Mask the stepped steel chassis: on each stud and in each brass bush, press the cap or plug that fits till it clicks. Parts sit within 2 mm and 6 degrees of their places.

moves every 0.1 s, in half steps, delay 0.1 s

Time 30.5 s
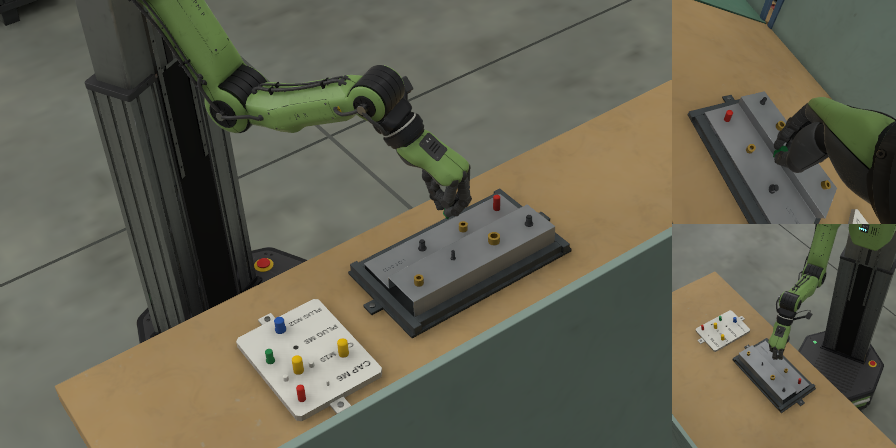C541 R520792587500600500588500452002t515539624i524555625m506555625r490543556e436765631

R527520525501490498500t501512496i499493498m500494497
R513514514501496498500t501510497i499494498m500495498
hold
Rt500511496
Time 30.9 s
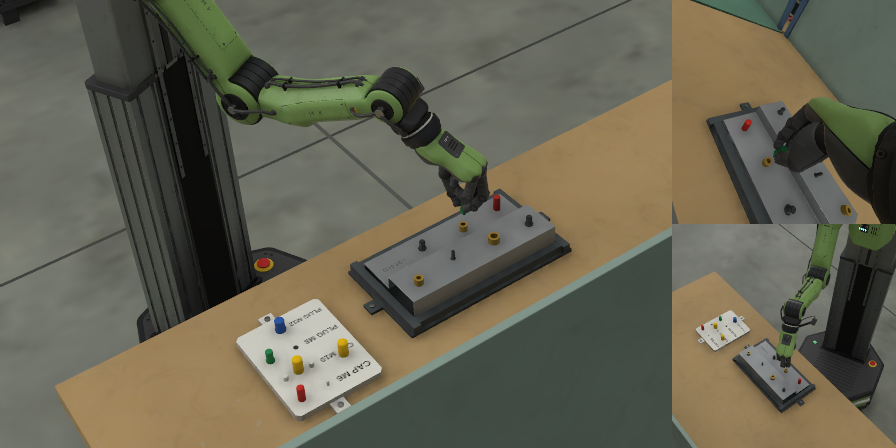C541 R525796592500600500591500459002t515539624i524555625m506555625r490543556e441764634

hold
R498502499
R497510501
R496520500
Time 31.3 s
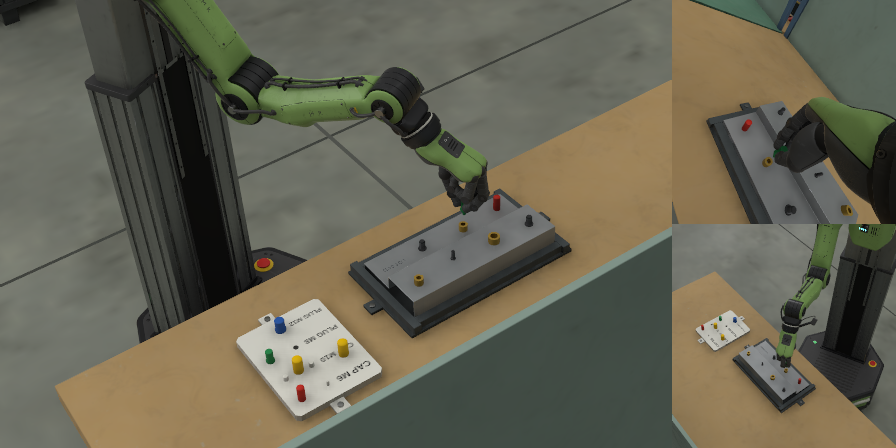C541 R525796592500600500591500459002t515539624i524555625m506556625r490543556e440764634

R497522501
R498520499
R500518500
R500516500
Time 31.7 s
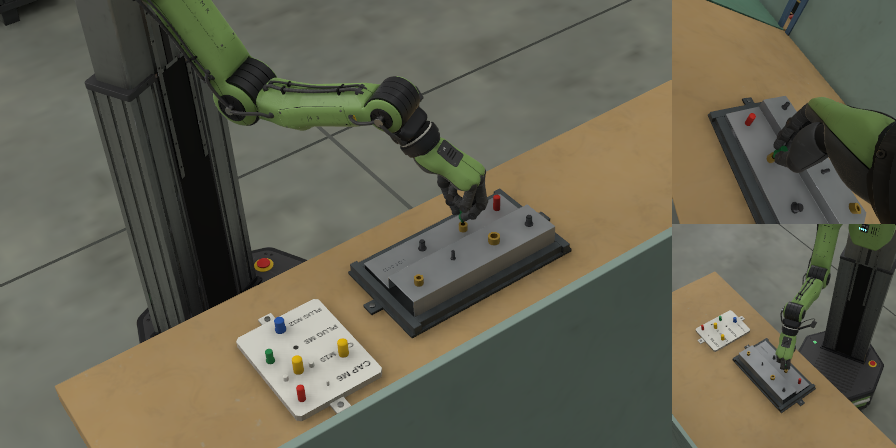C541 R525801592500600500591500459002t515539624i524555625m506556625r490543556e439765635

R500510500
hold
hold
hold
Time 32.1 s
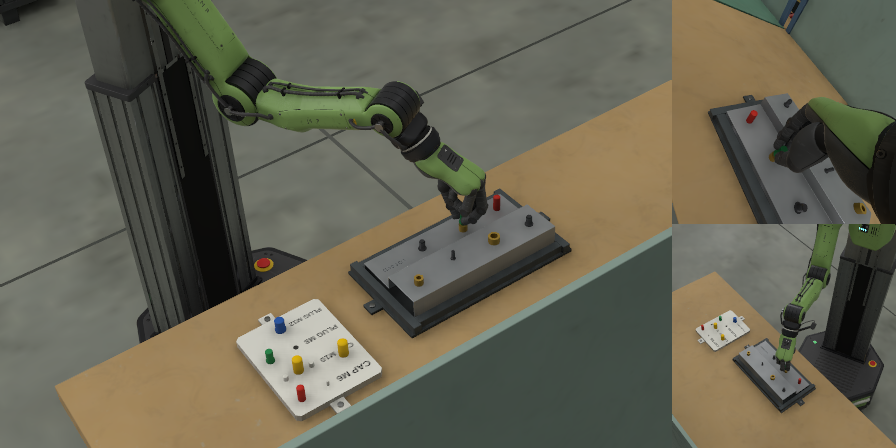C541 R525803592500600500591500458002t515539624i524555625m506556625r490543556e439765635

R499508502
R499514502
R499514502500502500500
R499514502
Rt502513495i498493497m500493496
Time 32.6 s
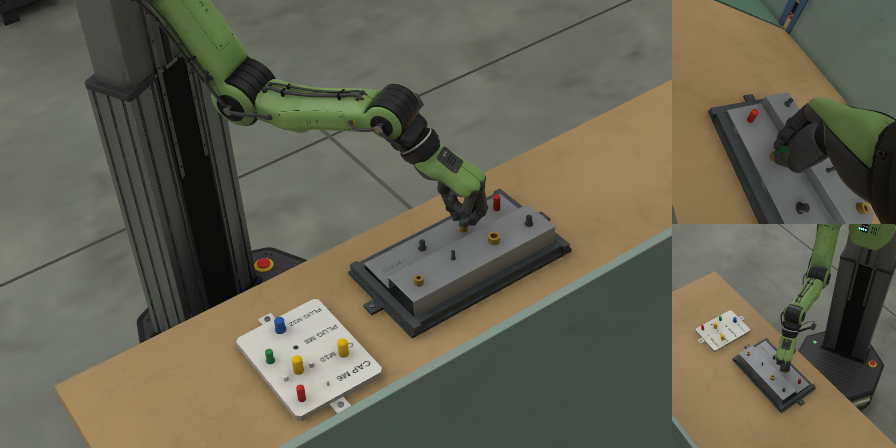C541 R525804592500600500591500458002t515539624i524555625m506555625r490543556e439765635

Rt502515495i498492497
R499506502
R499500502i498493497m499493497
R499496502
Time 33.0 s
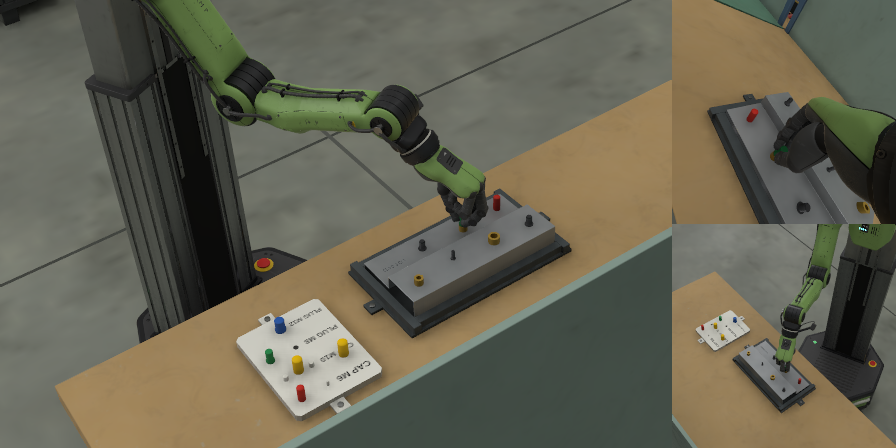C541 R525804592501600500591499458002t515539624i524555625m507555625r490543556e438765635

R499492502
R500492500500500500500t501509497i499494498m500495498
Rt501510496i499493497m500493497
Rt501512496i498492497
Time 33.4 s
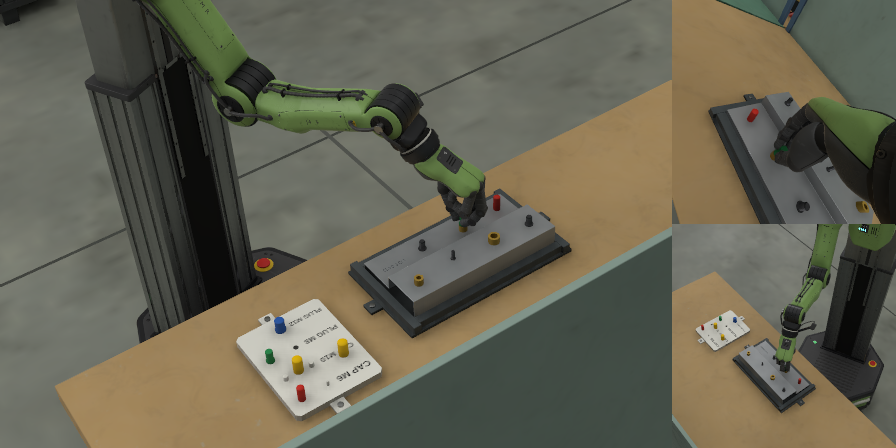C541 R525804592500600500591500458002t515539624i524556625m506556625r490543556e438765635

Rt502514495i498491497m500492496
Rt501511496i498494498m500494497
R500496500t500504499i500498499m500498499
Rt500499500i500501500m500501500
Rt500498500i500502500m500502500
R499494502t500497500i500503500m500504500
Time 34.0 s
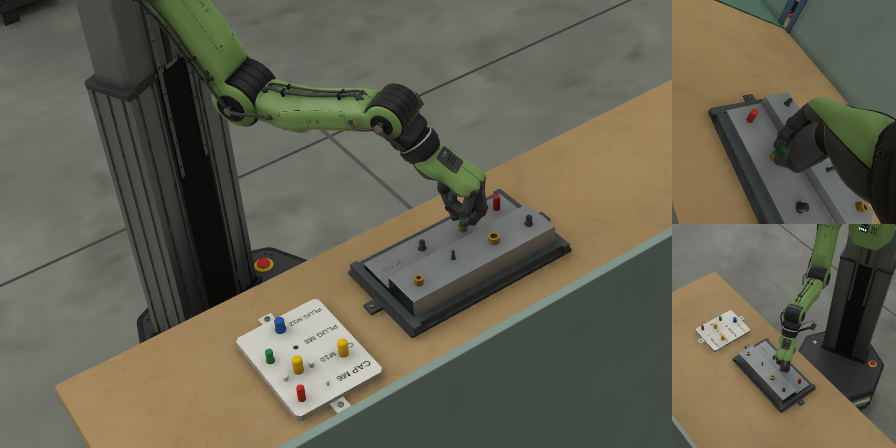C541 R525803592500600500591500458004t515537624i524556625m506556625r490543556e439765635

R499486502t500497500i500504500m500504500
R496476498t500491500i500510500m500510500r500498504
R485472481500506500500m500508500r500499505
R468474461500516500500t500494500r500499505
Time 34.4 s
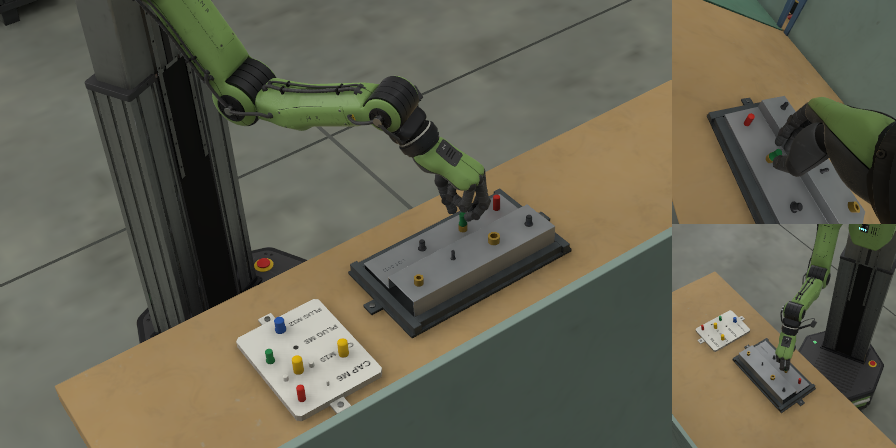C541 R525800592500600500591500458015t515532624i524562625m506562625r490543557e439765635

R453484444502524501500r500499505
R443492432502528501500r500499505
R439496426500532500500r500499504
R438496425500532500500
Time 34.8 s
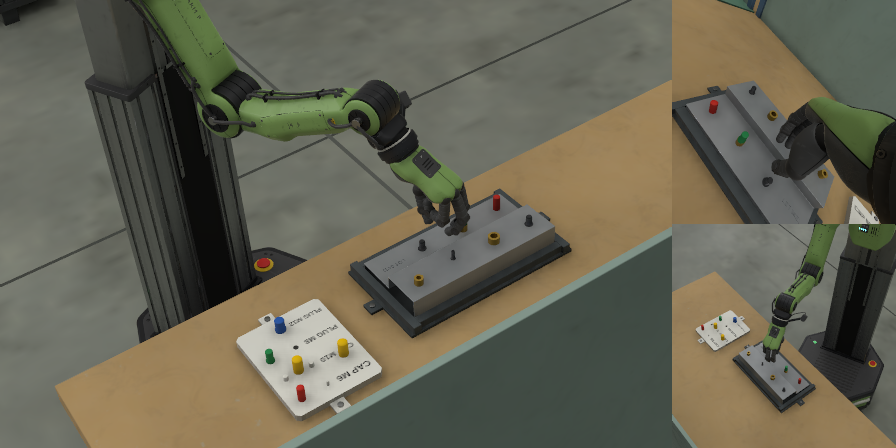C541 R514796579500600500581500441027t515527624i524568625m506568625r490541565e433766628

R439498426500532500500
R439500426500534500500
R438500425500534500500
R438502425499532502500
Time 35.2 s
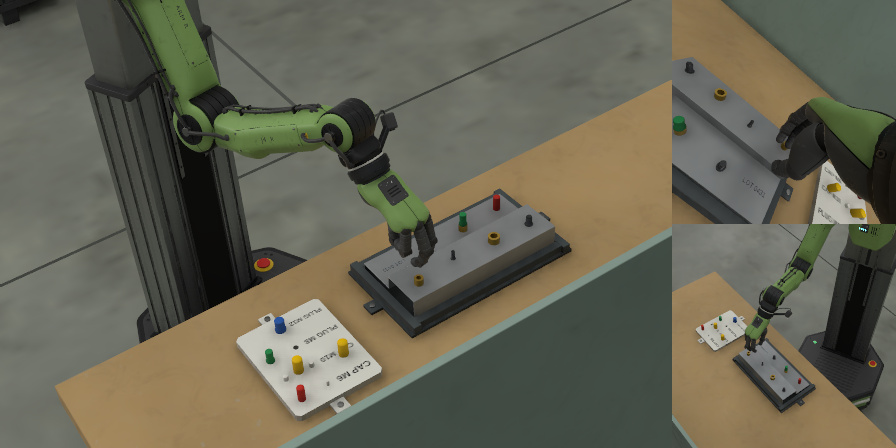C541 R501796563501600500563500422027t514526624i524568625m506568625r490540566e424766619

R439502423499532502500
R439504426500534500500
R439504426500534500500
R439506427500532500500
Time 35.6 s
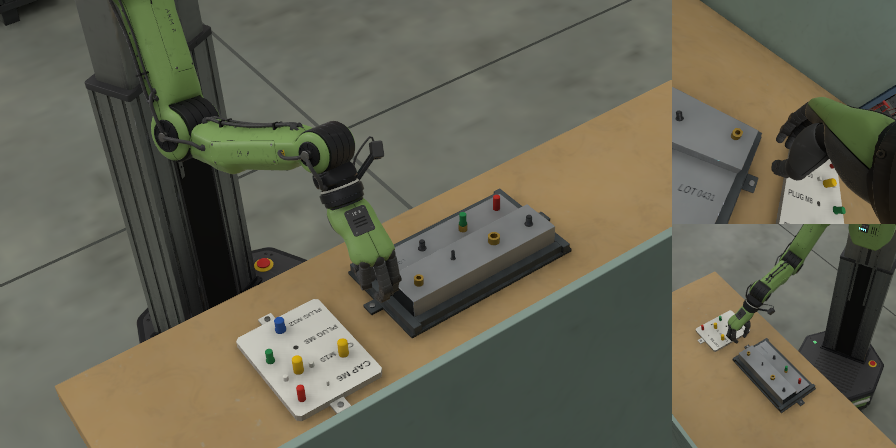C541 R488797546500600500542500409027t514526624i524568625m506568625r490540566e417763609

R445510433500528500500
R454514442500524500500
R467518460500516500500
R478518477
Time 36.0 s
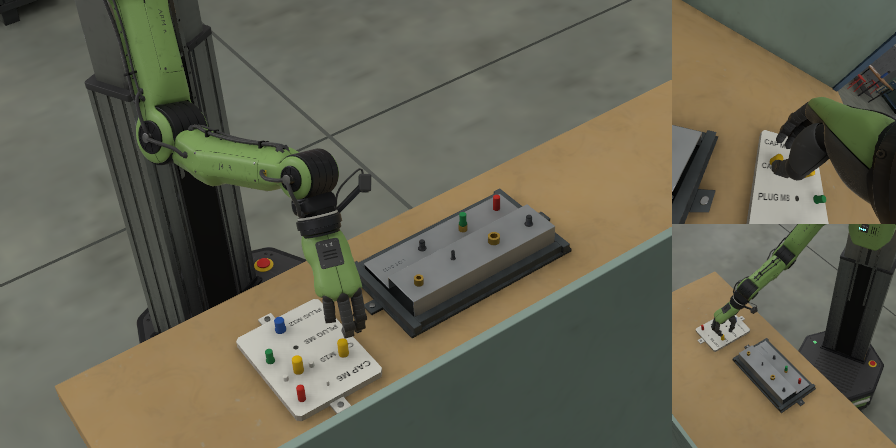C541 R478799534500600500524500403027t514526624i524568625m506568625r490540566e412759602

R489512490499502502500
hold
hold
hold
R499512502498498499500t501503500i500499500m500499500
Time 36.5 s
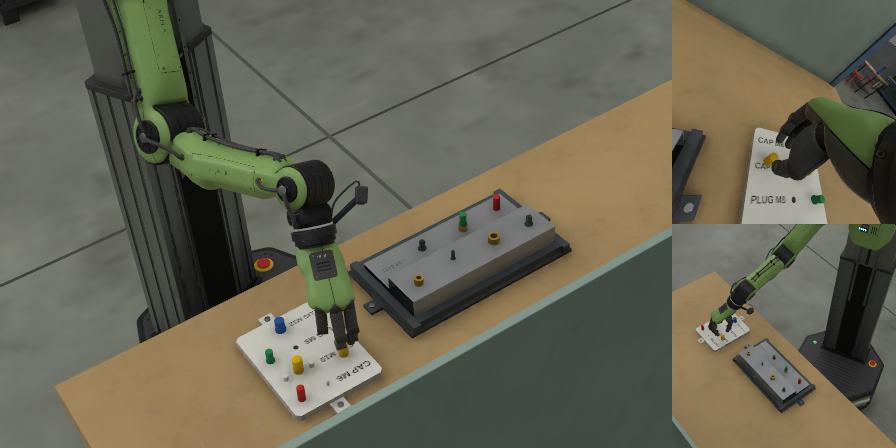C541 R475801531500600500521500402027t514526624i524568625m506568625r490540566e412759601

R498524504498496499500t501508498i499496499m500496499r500500498
R498530504500496500500t501503500i500499500m500498500r500500499
R500528500500496500500t500498500i500499500r500500501
R500522500r500500501
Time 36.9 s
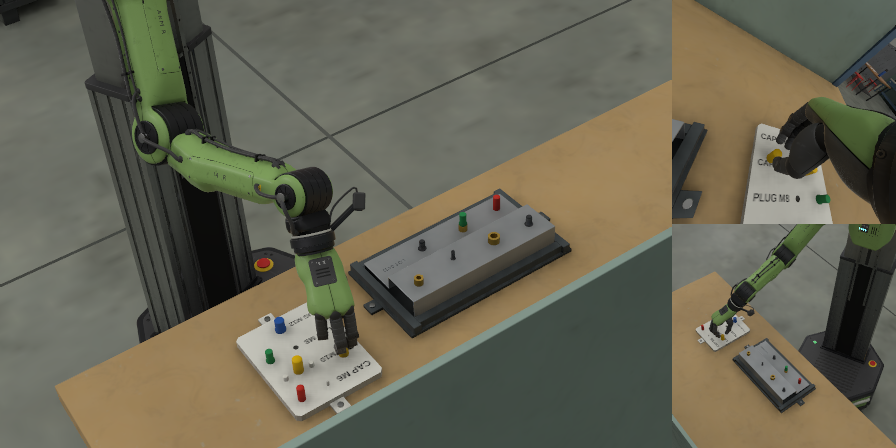C541 R475806531500600500523500403019t515532624i523565625m506565625r490540565e411759602

R502514501500498500500
R502506501
hold
R500500500
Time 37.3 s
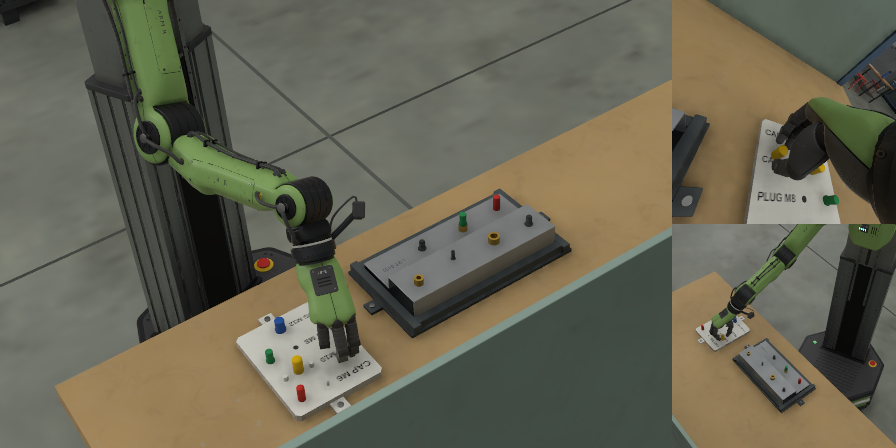C541 R475809531500600500524500403023t515528624i524566625m506565625r490540566e411760602

hold
Rt500504500i500497500m500496500
Ri500496500m500495500
Rt500504500i500496500m500495500
Rt500504500i500496500m500495500
Ri500496500m500495500
